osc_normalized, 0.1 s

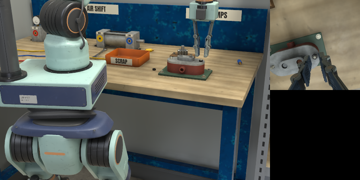R 367 -415 98, 1 0 -100, -27 -96 -1, 21. Camera -1048 -367 487, 92 14 -36, 14 -99 -2

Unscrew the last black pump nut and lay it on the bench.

[-0.001, -0.002, -0.038, 0.000, 0.000, 0.000, 0.70]
